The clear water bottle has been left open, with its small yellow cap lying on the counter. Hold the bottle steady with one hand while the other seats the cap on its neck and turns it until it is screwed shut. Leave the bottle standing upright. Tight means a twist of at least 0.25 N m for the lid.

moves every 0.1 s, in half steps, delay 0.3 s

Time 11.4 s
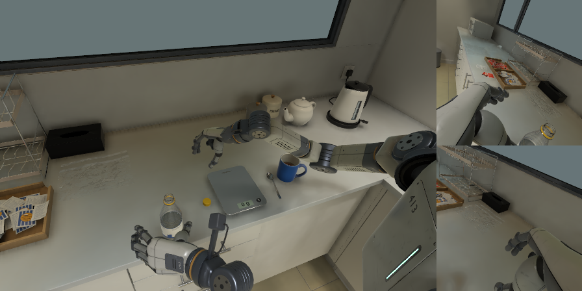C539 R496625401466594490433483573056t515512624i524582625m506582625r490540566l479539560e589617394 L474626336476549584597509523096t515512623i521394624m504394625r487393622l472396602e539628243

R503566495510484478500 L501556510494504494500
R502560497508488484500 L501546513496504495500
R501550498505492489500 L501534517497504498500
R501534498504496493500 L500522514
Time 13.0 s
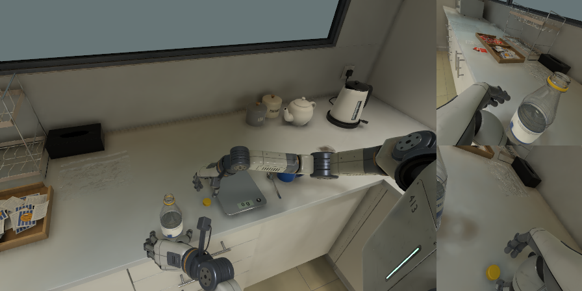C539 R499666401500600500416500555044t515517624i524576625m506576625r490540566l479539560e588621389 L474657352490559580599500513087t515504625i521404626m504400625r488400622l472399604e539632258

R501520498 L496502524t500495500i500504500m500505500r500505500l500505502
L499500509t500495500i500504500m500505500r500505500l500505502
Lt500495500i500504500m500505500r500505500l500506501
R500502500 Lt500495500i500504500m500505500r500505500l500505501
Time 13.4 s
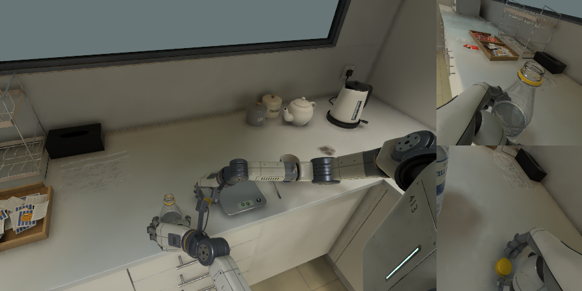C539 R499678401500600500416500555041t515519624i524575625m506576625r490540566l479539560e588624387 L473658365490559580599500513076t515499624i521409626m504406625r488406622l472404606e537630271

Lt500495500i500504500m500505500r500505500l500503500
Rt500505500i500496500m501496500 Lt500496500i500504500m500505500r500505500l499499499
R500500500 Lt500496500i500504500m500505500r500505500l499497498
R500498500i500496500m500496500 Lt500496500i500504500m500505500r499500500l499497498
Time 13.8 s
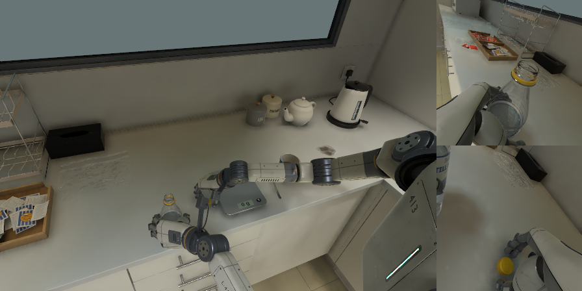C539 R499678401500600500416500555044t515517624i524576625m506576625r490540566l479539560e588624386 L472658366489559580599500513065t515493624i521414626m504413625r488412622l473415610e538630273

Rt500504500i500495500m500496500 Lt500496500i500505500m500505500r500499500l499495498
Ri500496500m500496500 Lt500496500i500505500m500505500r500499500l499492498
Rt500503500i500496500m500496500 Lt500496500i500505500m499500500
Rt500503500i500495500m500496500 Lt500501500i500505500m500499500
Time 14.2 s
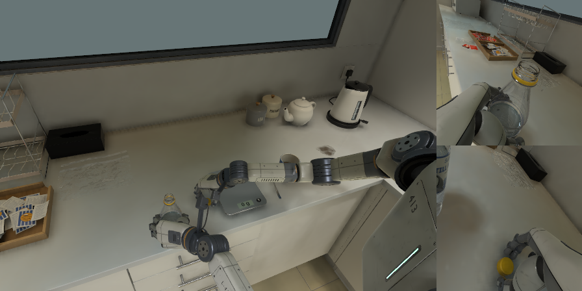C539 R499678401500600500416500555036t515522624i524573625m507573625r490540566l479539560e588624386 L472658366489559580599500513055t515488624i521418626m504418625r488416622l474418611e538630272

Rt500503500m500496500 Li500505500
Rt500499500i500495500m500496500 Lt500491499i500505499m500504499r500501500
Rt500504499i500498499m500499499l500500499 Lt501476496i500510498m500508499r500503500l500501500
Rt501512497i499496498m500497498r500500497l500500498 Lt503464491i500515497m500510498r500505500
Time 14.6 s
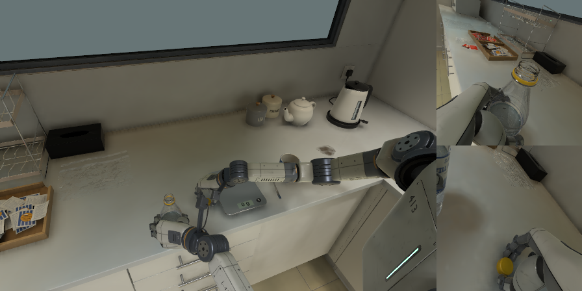C539 R499678401500600500416500555029t515524624i524568625m506568625r490540566l479539560e588624386 L472658366489559580599500513050t515486624i521424626m504419626r488415622l473410609e538630272

Rt502520495i499494498m499494498l501500497 Li499516496m500510498l500502500
Ri499493498m499493498r500500497 Lt502469491i499518496m500512497r500505500l500502501
Ri499492498m499492498r500500497l501501497 Lr500506499l500503501
Ri499490498m500491497r500500497
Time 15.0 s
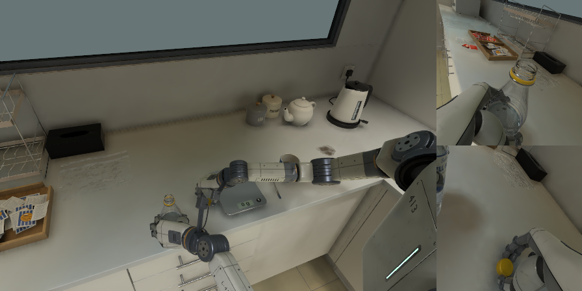C539 R499678401500600500416500555027t515525624i524566625m507567625r490540566l478539559e588624387 L472659366490559580599500513042t516481624i521426625m504421625r487416622l473411609e538630273

R498492499500498500500t501516496r500500497l501500498 L502496501l500499500
R496474499501494498500r500500497l500500498 L508490505500502500500l500499500
R492458497501486496500 L518486512500506500500
R488452492499476494500r500501497l500500498 L530486517502508501500l500499500
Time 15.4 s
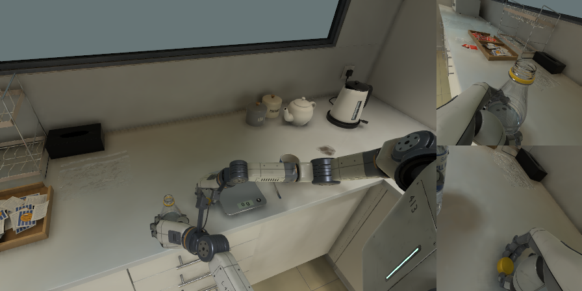C539 R499678401500600500416500555024t515527624i524566625m506567625r490540562l479540556e588624387 L472659366489559580599500513040t516480624i521428625m504422625r487418621l473414610e538630273

R486450488500470493500 L535490520500508500500
R485452486500468493500l500501498e480470523 L535498520500506500500
R484456487499466494500 L525504516500506500500
R485456490498464496500r499501499 L520510510500506500500
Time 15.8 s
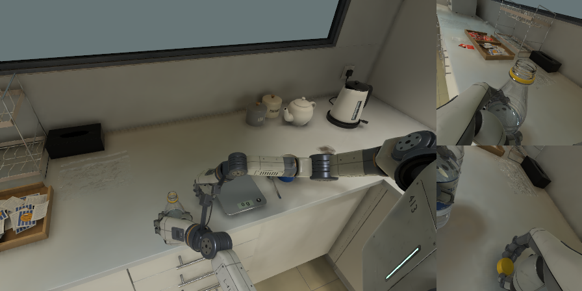C539 R498670400503600500411502546024t515527624i524565625m506566625r490540559l479540553e587621389 L476657368492559580600500510040t516480624i520428625m504422625r487418621l472413610e538631272

R484456487499464497500 L508510505
R484454487499464497500t502517495r500501499l500501499
R484456487498466499500
R483456489497466501500i498491497r500502499 Lt501470491
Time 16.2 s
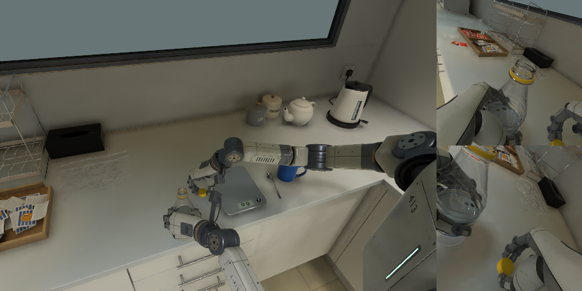C539 R494660398507600501403507522024t515527624i524565625m506566625r490541557l478541552e582615393 L482658372496559581600500505040t516480624i520428625m504422625r487418621l472412610e540631274

R484452487496466502500
R484452487496466502500
R484450487496464502500
R484448487496464502500
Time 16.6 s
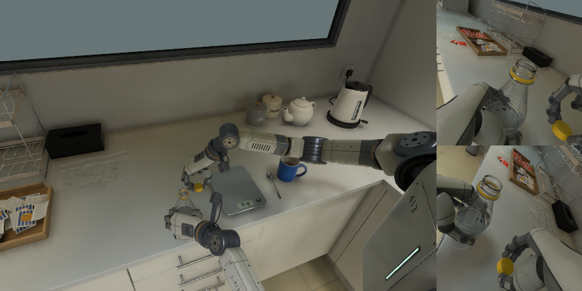C539 R491650395508600503400508495024t515527624i524565625m506566625r490542556l478542551e578610395 L482659372496559581600500505040t516479624i520428625m504422625r487418621l472412610e540632274

R487450487496466502500
R487452484496466502500
R489456483494466501500
R490456482496464499500
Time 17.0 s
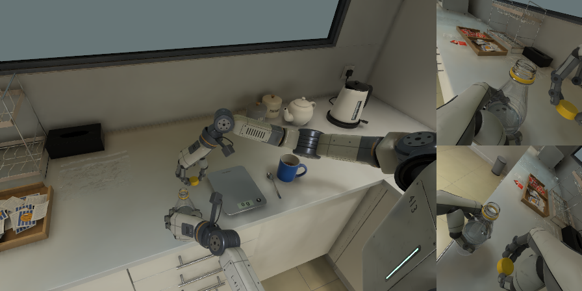C539 R488640392506600502405506469024t515527624i524565625m506566625r490543556l478542551e572604395 L482659372496559581600500505040t516480624i520428625m504422625r487418621l472412610e540632274

R492462480496466499500
R494464477497466501500
R496468476497466501500 Lt500470491r501505500
R498472475498464499500
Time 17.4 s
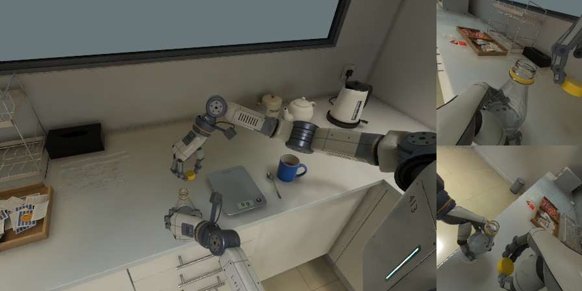C539 R485630388505600500417504445024t515527624i524565625m506566625r490543556l478542551e565597393 L482659372496559581600500505040t516480624i520428625m504422625r487418621l472412610e540632274

R497476472498464499500
R498478470499466502500
R500480471501466503500
R500484471501466503500
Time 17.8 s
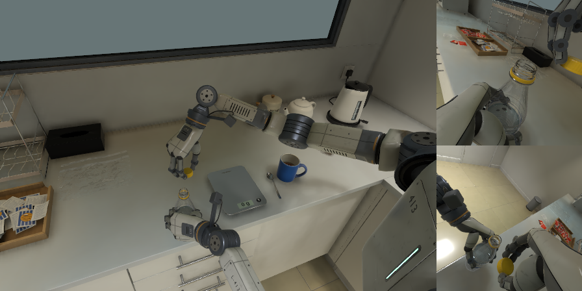C539 R484622383505600499434502424024t515527624i524565625m506566625r490543556l478542551e557589389 L482659372496559581600500505040t515480624i520428625m504422625r487417621l472412610e540632274

R498488470499466504500
R496492469499470504500
R495498471499476504500
R494506472501482503500
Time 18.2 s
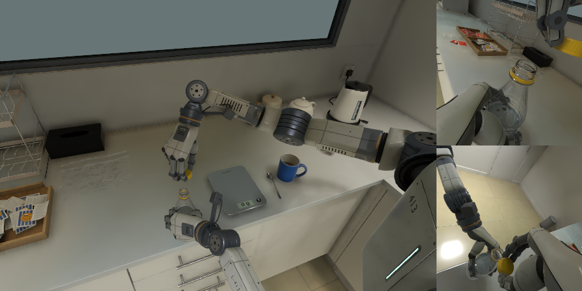C539 R484619377504600500454501411024t515527624i524565625m506566625r490543556l478542551e552582383 L482659372496559581600500505040t515480624i520428625m504422625r487417621l472412610e540632274

R494510477501488503500
R497506486
hold
R500500500500500500500
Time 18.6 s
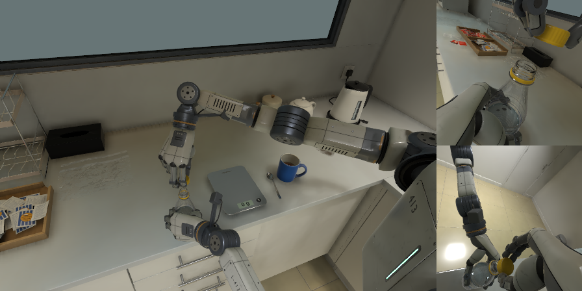C539 R483618370501600500475500403024t515527624i524565625m506566625r490543556l478542551e547577376 L482659372496559581600500505040t515480624i520428625m504422625r487417621l472412610e540632274

hold
hold
R501512503
R501522503
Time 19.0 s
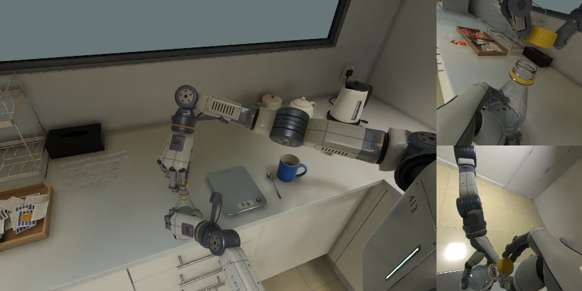C539 R483619368500600500477500403024t515527624i524565625m506566625r490543556l478542551e547577375 L482659372496559581600500505040t515480624i520428625m504422625r487417621l472412610e540632274

R502526501
R500522500
R500514500
R500504500
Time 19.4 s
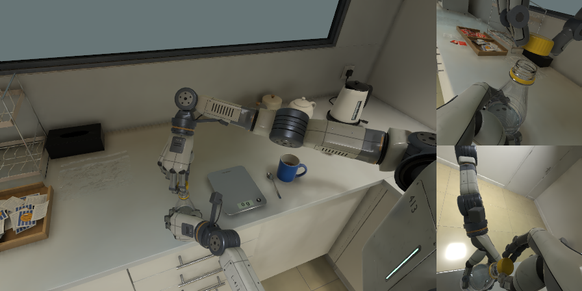C539 R483621368500600500477500403024t515527624i524565625m506566625r490543556l478542551e547578375 L482659372496559581600500505040t515480624i520428625m504422625r487417621l472412610e540632274

hold
hold
R500502500
R500504500
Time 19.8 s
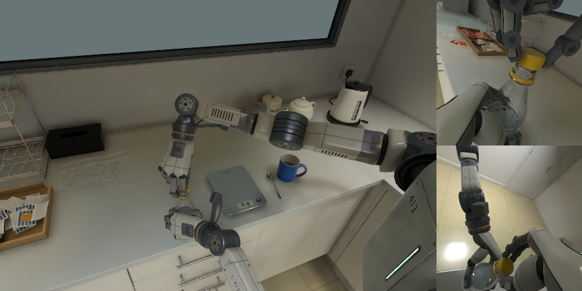C539 R483624368500600500477500403024t515527624i524565625m506566625r490543556l478542551e547580375 L482659372496559581600500505040t515480624i520428625m504422625r487417621l472412610e540632274

R500508500
R500510500
R500512500
R500510500
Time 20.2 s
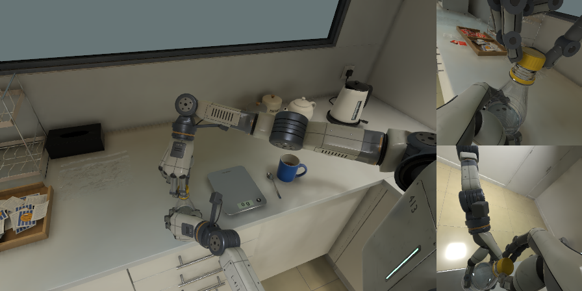C539 R483625368500600500477500403024t515527624i524565625m506566625r490543556l478542551e547580375 L482659372496559581600500505040t515480624i520428625m504422625r487417621l472412610e540632274

hold
R500502500
hold
hold
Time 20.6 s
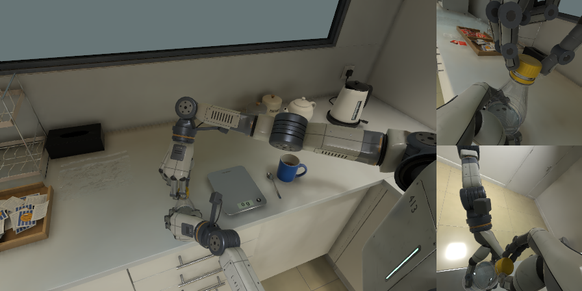C539 R483627368500600500477500403024t515527624i524565625m506566625r490543556l478542551e547581375 L482659372496559581600500505040t515479624i520428625m504422625r487417621l472412610e540632274

R498504499500512500500
R498504499500536500500
R502504501501560498500 L502500501
R503504499501580498500
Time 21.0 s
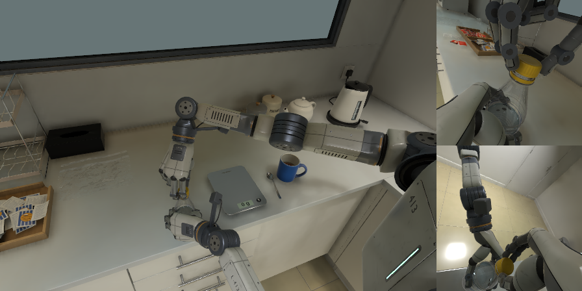C539 R483627368500600500477500403024t515527624i524565625m506566625r490543556l478542551e547581375 L482659372496559581600500505040t515479624i520428625m504422625r487417621l472412610e540631274

R501504498500590500500
R501504498500596500500
R499504497498594499500
R499504497500594500500t504517495 L500500500500500500500
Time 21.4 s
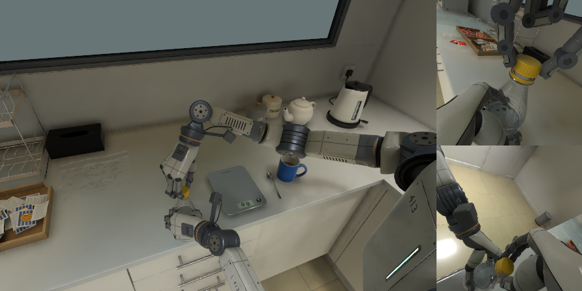C539 R483627368500600501440501420024t515527624i524565625m506566625r490543556l478542551e557596385 L482659372496559581600500505040t515479624i520428625m504422625r487417622l472412610e540631274

R498504499500596500500
R498504499500594500500
R498504499500596500500
R498504499501594498500
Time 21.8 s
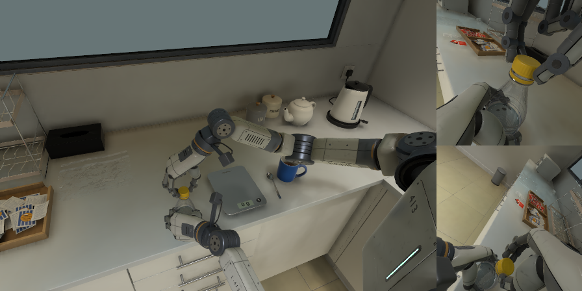C539 R483627368500600501402500479024t514526624i524565625m506566625r490543556l478542551e566605388 L482659372496559581600500505040t515479624i520428625m504422625r487417622l472412610e540631274

R498504499501594498500
R498502499501596498500
R497502501501594498500
R497502501501594498500
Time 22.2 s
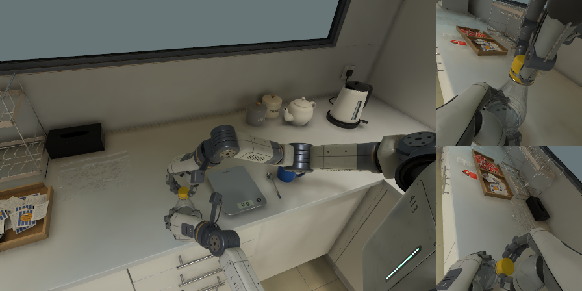C539 R483627368500600500412500547024t515526624i524565625m506566625r490543556l478542551e562608381 L482659372496559581600500505040t515479624i520428625m504422625r487417622l472412610e540631274

R500502500502586501500
R501502498502554501500
hold
L502500501i500515497m501512497r500506499
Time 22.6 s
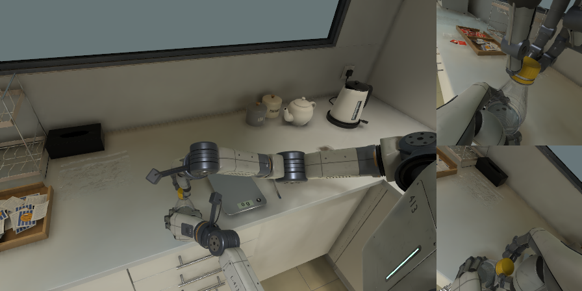C539 R482627368500600499463501593024t515526624i524565625m506566625r490543556l478542551e552604367 L482659372497559581600500505040t515479624i520428625m504422625r487417622l472412610e540631274

hold
hold
Rt502512497i499494498m500495498
Rt501504500i500498500m500498500
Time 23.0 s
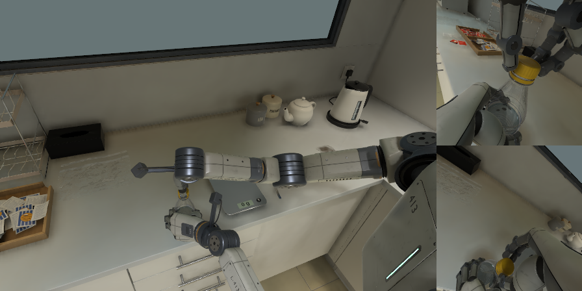C539 R483627368500600500486500599024t515526624i524565625m506566625r490543556l478542551e549601362 L482659372497559581600500505040t515479624i521428625m504422625r487417622l472412610e540631274

Rt500499500i500501500m500501500
Rt500497500i500503500m500503500
Rt501495500i500506500m500506500
Rt501494500i500508500m500507500r500499502l500499501
